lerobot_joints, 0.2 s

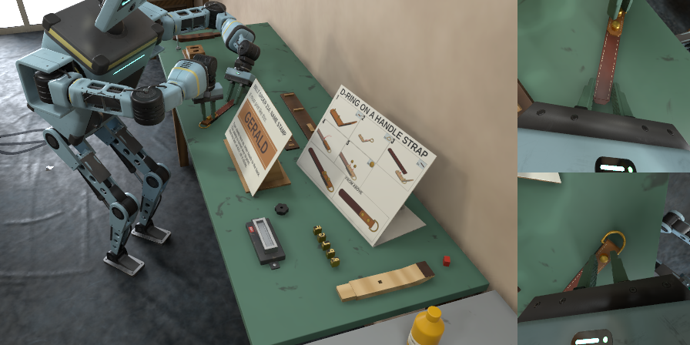R joints 118 -4 -89 89 -93 92 136, 418 110 28, 0 -1 -100, -68 -74 1, 24. L joints 108 76 -87 114 -60 62 -68, 431 268 17, -5 -64 -76, -100 8 0, 29. Torso joints 338. Base. Camera 1265 -1156 967, -35 70 -63, 89 45 0
{"right_j1.pos": 118.4, "right_j2.pos": -4.3, "right_j3.pos": -88.9, "right_j4.pos": 88.9, "right_j5.pos": -93.4, "right_j6.pos": 91.7, "right_j7.pos": 135.8, "right_grip.pos": 22, "left_j1.pos": 107.8, "left_j2.pos": 75.6, "left_j3.pos": -87.0, "left_j4.pos": 113.6, "left_j5.pos": -60.4, "left_j6.pos": 62.0, "left_j7.pos": -68.1, "left_grip.pos": 26, "t1.pos": 338.1, "forward.pos": 0.0, "left.pos": 0.0, "turn_left.pos": 0.0}

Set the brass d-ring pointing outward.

{"right_j1.pos": 119.1, "right_j2.pos": -4.4, "right_j3.pos": -88.3, "right_j4.pos": 88.9, "right_j5.pos": -92.7, "right_j6.pos": 92.3, "right_j7.pos": 134.7, "right_grip.pos": 22, "left_j1.pos": 107.8, "left_j2.pos": 75.5, "left_j3.pos": -87.0, "left_j4.pos": 113.6, "left_j5.pos": -60.4, "left_j6.pos": 62.0, "left_j7.pos": -68.0, "left_grip.pos": 0, "t1.pos": 338.1, "forward.pos": 0.0, "left.pos": 0.0, "turn_left.pos": 0.0}
